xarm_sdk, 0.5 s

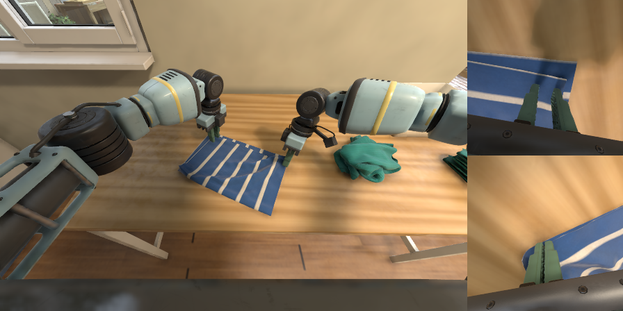R 537 -182 822, -19 13 -97, -82 53 23, 2. L 661 76 825, 0 0 -100, 84 -54 0, 20. Base. Head 0 50. Camera 209 0 1249, 64 0 -77, 0 -100 0
right.set_servo_cartesian([536.6, -182.2, 822.0, 166.5, 0.4, -123.0])
right.set_gripper_position(17)
left.set_servo_cartesian([660.7, 75.6, 825.1, 179.9, 0.0, 57.1])
left.set_gripper_position(154)
base.move(0.0, 0.0, 0.0)
head.move(0.0, 50.1)

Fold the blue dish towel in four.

right.set_servo_cartesian([535.8, -182.1, 819.1, 166.4, 0.4, -123.0])
right.set_gripper_position(0)
left.set_servo_cartesian([660.8, 76.1, 822.8, 179.8, 0.0, 57.1])
base.move(0.0, -0.1, 0.0)
head.move(0.0, 50.0)
